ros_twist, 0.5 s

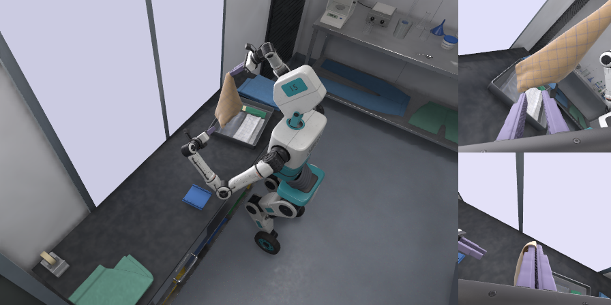R 503 13 523, 64 31 -71, 44 -90 0, 2. L 468 229 269, 16 -93 -33, -54 -36 76, 30. Base. Camera -290 1231 1639, 33 -53 -78, -81 -58 6

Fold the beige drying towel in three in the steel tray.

right_twist: {linear: {x: 0.000, y: 0.000, z: 0.000}, angular: {x: 0.00, y: 0.00, z: 0.00}}
right_gripper: {position: 0.001}
left_twist: {linear: {x: -0.012, y: -0.019, z: 0.020}, angular: {x: 0.18, y: -0.64, z: -0.17}}
left_gripper: {position: 0.030}
cmd_vel: {linear: {x: 0.000, y: 0.000}, angular: {z: 0.000}}
